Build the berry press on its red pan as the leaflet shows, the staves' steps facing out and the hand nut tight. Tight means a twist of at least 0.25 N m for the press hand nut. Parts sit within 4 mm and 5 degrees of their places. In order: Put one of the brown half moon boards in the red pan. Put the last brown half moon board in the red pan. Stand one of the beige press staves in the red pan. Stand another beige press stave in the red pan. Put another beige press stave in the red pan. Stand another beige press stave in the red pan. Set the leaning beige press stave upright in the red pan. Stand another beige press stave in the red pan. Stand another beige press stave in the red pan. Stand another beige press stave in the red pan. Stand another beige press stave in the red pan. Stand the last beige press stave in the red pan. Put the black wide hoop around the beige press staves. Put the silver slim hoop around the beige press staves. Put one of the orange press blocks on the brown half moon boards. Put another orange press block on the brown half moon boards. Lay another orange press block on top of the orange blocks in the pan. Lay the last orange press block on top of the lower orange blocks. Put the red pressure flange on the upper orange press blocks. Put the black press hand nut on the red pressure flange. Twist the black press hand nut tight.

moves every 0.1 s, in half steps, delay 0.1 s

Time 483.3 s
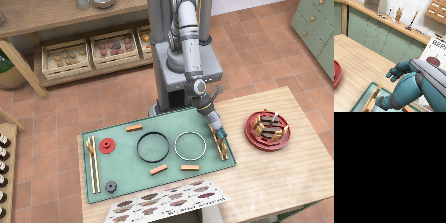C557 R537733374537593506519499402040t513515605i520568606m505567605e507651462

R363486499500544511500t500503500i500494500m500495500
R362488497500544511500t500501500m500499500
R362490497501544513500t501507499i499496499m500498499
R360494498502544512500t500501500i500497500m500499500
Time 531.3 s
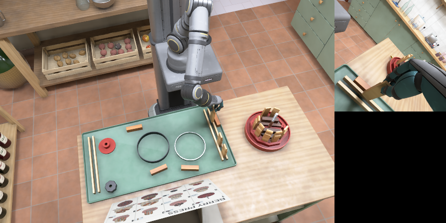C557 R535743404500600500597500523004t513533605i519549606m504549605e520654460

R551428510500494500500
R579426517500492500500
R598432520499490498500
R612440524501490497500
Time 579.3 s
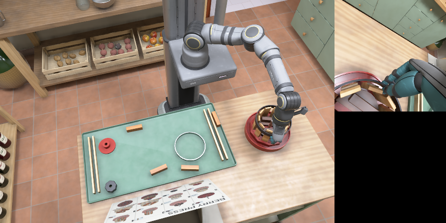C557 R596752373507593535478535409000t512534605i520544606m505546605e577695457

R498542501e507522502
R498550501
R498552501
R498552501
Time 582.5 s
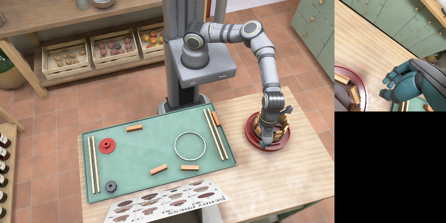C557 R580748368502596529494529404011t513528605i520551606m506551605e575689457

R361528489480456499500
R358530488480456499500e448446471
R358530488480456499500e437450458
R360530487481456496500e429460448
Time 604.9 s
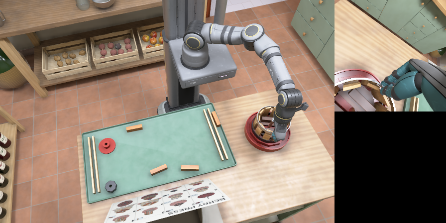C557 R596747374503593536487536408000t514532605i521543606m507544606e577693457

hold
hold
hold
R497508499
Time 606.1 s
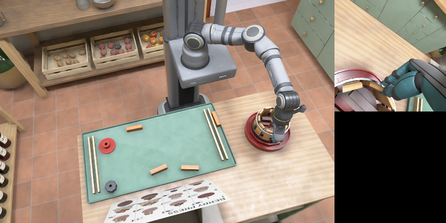C557 R596751374503593536487536408000t513532605i521543606m507543606e578695458

hold
Rt500509497i499498500m498495498
Rt500501500i500501500m500500501
Rt500499500m500501500
Rt500499500i500502501m501502500
Rt500499499i500505501m501503499
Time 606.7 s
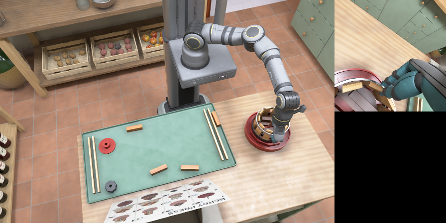C557 R596752374503593536487536408001t513529606i520542605m507544606e578696458

Rt500498500m501504500
Rt500495499i500511500m500507499
Rt499495499i500508500m498505500
Rt499496499i500503499
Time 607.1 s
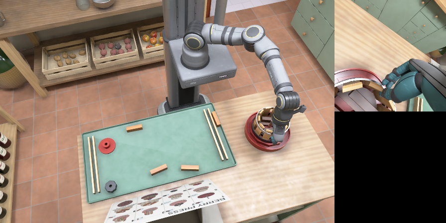C557 R596752374503593536487536408011t514527605i520550606m508550605e578696458

hold
R497490499m499500500
R497474499t499501500
R492456501
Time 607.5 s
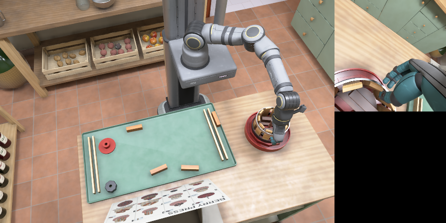C557 R596751374503593536487536408015t513524604i520551605m506551605e578696458

R482444503500498500500
R457450506
R423466512499496498500t500502500e498466522
R393484517499494496500t500503500e497462531
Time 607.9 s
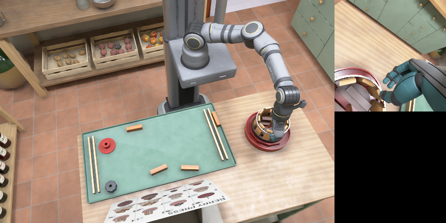C557 R593743374503593536487536407014t512525604i520551605m505551605e577691459

R375498520499492496500e494460530
R369506522499492496500e489458521
R365510522499492496500e483460511
R363510522499492496500e478460504
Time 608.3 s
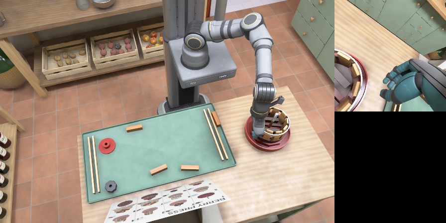C557 R573743377504594535492535407011t512528604i520551605m505551605e576685463

R361512523499492498500
R359512524499492498500
R359512522499494498500
R359512522499494496500e459466471
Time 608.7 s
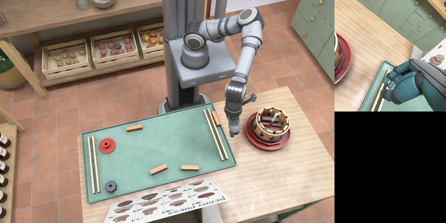C557 R550745381505594534497534406011t512528604i520551605m505551605e572678463

R360512521499492496500e454470464
R361514523497492497500e450474459
R361512523499492496500e442476454
R361512523499492496500e436480450
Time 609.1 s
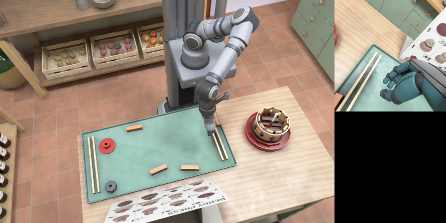C557 R528747385506594533502533406011t512528604i520551605m505551605e564672457

R361512523499492498500e430484445
R360512521499492498500e425490443
R360512521499492496500e420496443
R359512522499492496500e415504440
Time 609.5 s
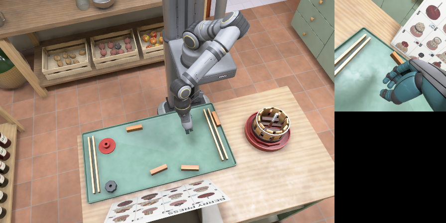C557 R505749388506594533507532406011t512528604i520551605m505551605e553669449

R359512524499494496500e411510442
R361514523497494497500e406516446
R361514523497492497500e402524450
R363514522499492496500e397530454
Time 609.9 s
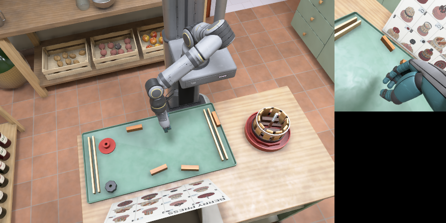C557 R482751392507594532511531406011t512528604i520551605m505551605e538671439

R363516522499492496500e393536460
R367518523499494496500e391540467
R372524523499494496500e390546476
R381532520499494498500e393550483
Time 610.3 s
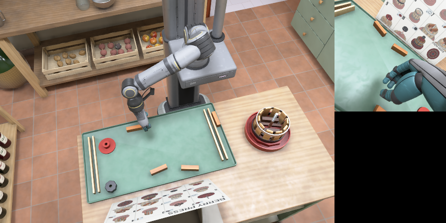C557 R460754396508594532516530406011t512528604i520551605m505551605e521676432

R389542519499494498500e398556490
R410548515497496499500
R438552511497496499500
R464542507
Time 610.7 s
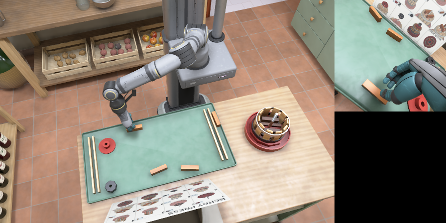C557 R443761399508594532520530407011t512528604i520551605m505551605e504685429

R484526504
hold
R500504500
hold
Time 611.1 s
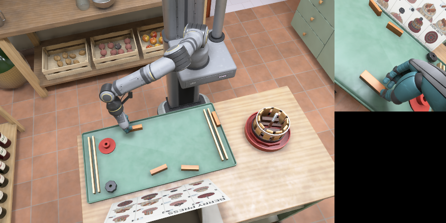C557 R440765399508595531521529407011t512528604i520551605m505551605e499689429

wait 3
R501498497
hold
hold
R502498499
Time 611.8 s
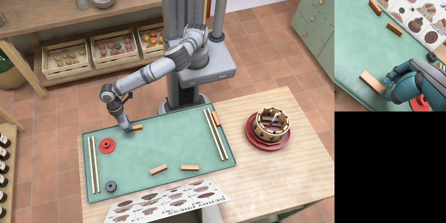C557 R440765399508595531521529407011t512528604i520551605m505551605e499689429

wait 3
Rt500499501i500502501m500499500
Rt500491502i500511502m499495497
Rt500478502i499524502m499485480
Rt500469500i496530499m500487467
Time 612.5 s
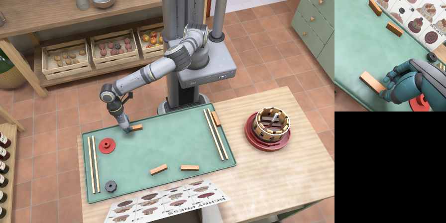C557 R440765399508595531521529407017t512523606i520558607m505547603e499689429

Rt501471497i494526496m501493465
Rm501499480
Ri496506498m500500492
Rt500496499i498502499m500501496
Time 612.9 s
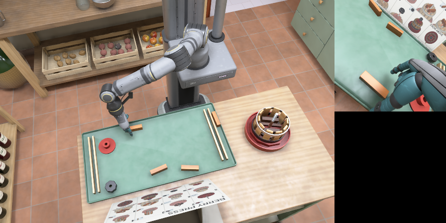C557 R440765399508595531521529407057t513492604i515588604m505536565e499689429

hold
hold
Rt500511501i500496501
Ri500491501
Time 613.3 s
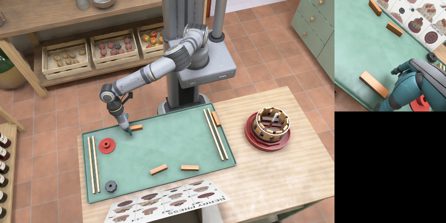C557 R440765399508595531521529407060t513490603i513586605m505537562e499689429

Rt500512500i500488500
Rt500512500
Rt500513500
Rt500513500i500495499
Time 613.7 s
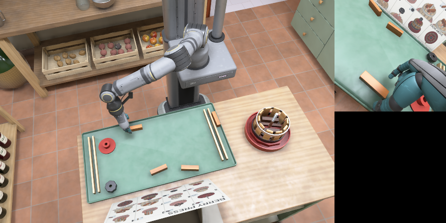C557 R440765399508595531521529407037t513506604i513573606m505537562e499689429

Rt500504500i500489500
Rt500502500i500495500
Rt500502500i500495500
Ri500497500
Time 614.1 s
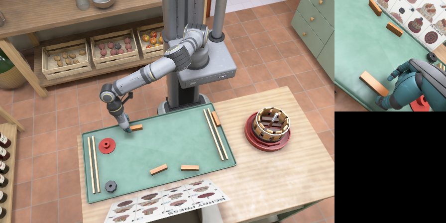C557 R440765399508595531521529407025t513514604i513565605m505537562e499689429

Rt499500500i500498500
Rt500505499i500494499m500500499
Rt500501500i500499500m500499500
Rt500506499i500494499m500500499
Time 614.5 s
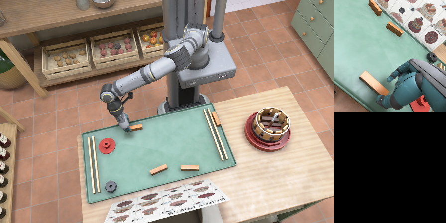C557 R440765399508595531521529407019t513517604i513561605m505537562e499689429

R500506500t500500501i500501500m500500501
R500518500500502500500
R501530502
R501538502t500499500
R501538502501502502500
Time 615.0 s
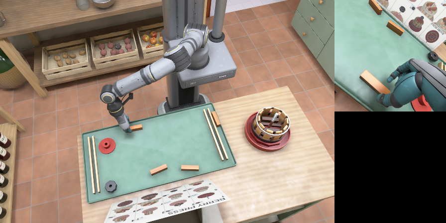C557 R440767399508595531520529406019t513517605i513561605m505537562e499690429

R502534499
R502524499
R502514499
hold
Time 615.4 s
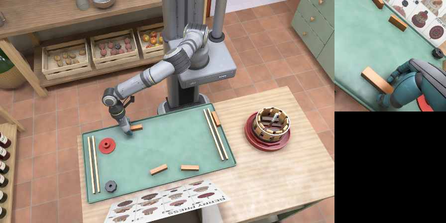C557 R440773399508595532519530406020t513517605i513561605m505537563e498692428

hold
R500500500
hold
Rt500504500i500499501
Rt500506500i500497501
Ri500496500
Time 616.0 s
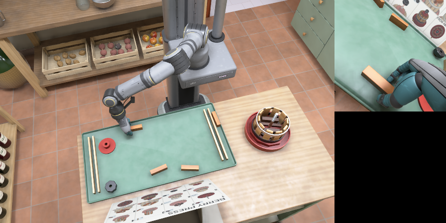C557 R440774400508595531519530406019t513518605i513561605m505537563e498692428

Rt500505500i500494500
Rt500505500i500494500
Ri500494500
Rt500505500
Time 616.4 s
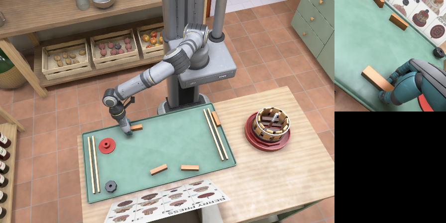C557 R440774400508595531519530406009t513524605i513555606m505537563e498692428

Rt500505498i500494498m500500499
Rt500510497i501489497m500500497
Rt501513495i502486495
R500498500m500500497
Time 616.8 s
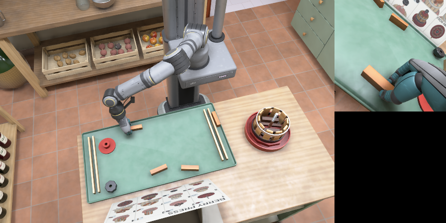C557 R440774399508595531519530406006t513526604i513553606m505537561e498692428

R500488500t501513496i502486495m500500497
R500476500e506494500
R502462499m500500497
R502454499
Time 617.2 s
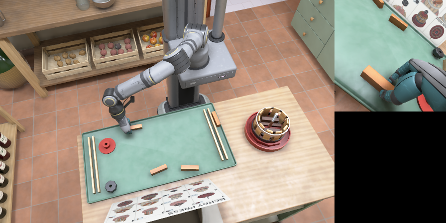C557 R440773400508595531519530406006t513526604i513552605m505537558e498692428

R500454500
R500460500t501514496m500500498
hold
R502486499
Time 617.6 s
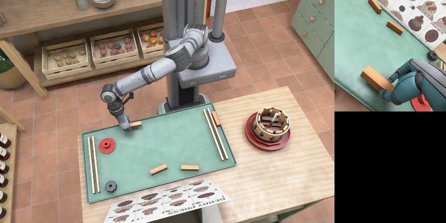C557 R440766400508595531519529406006t513527604i513552605m505537555e500689429

Rm500501498
hold
hold
R514490497499496498500
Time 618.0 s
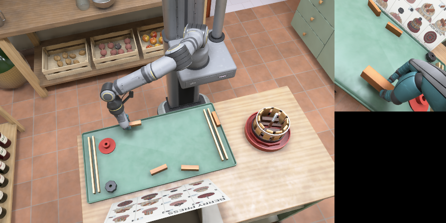C557 R440764400508595531519530406006t513527604i513552605m505538553e500688429

R531480497499492498500
R562470493499486498500
R590466494499480498500e569458501
R610466492499474498500e586454506
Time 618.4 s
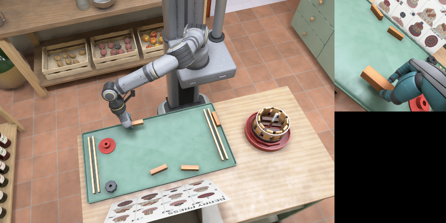C557 R444762399507595531523529407006t513527604i513552605m505538553e503685430

R623470491499472498500
R629472489499470498500
R635474489499468496500
R638474490499468496500e585454536
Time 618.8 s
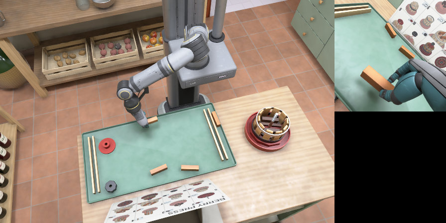C557 R463756398503595531536528411006t513527604i513552605m505538553e517677431

R638476490499468496500e582458541
R638476490499468496500e577462545
R638476490499468496500e568464549
R638476490499468496500e563466553
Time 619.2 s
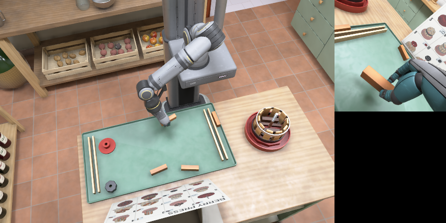C557 R485752396499595530552526419006t513527604i513552605m505538553e531670438

R638476490499468496500e555470554
R638476490500468496500e548474552
R638476490500468496500e543480550
R636476491500468496500e539484547
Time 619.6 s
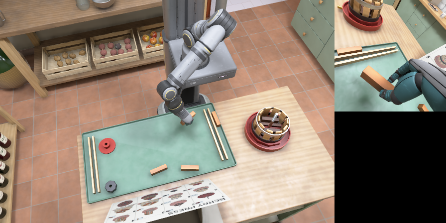C557 R508749394495596529567525430006t513527604i513552605m505538553e541664447

R636478491499468496500e535488542
R636478491499468496500e531490537
R635476489499468496500e529496532
R638476490500468496500e529500525
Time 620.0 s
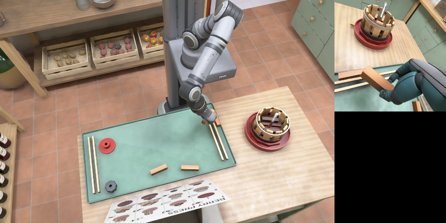C557 R530745393491596527579524443006t513527604i513552605m505538553e547662454

R636476491500468496500e529506519
R636476491500468496500e530510512
R636478491500468496500e531514508
R634478492500468496500e530520501
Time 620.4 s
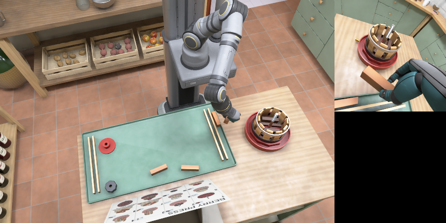C557 R552741391488596525588522458006t513527604i513552605m505538553e552663458

R631480490499470496500e531524497
R627482490500470496500
R621484492500472496500
R612494491500474496500
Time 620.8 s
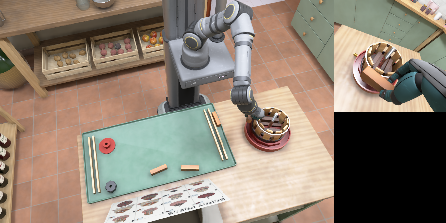C557 R574738389485596523594521474006t513527604i513552605m505538553e557666457

R598506493499478498500
R567522496499484498500
R533534498
R510528498
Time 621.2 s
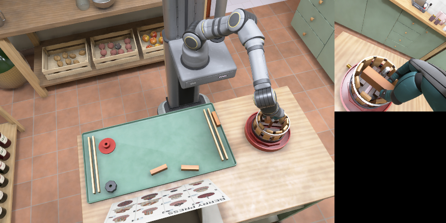C557 R591738388483596521597520488006t513527604i513552605m505538553e561672454

hold
hold
hold
hold
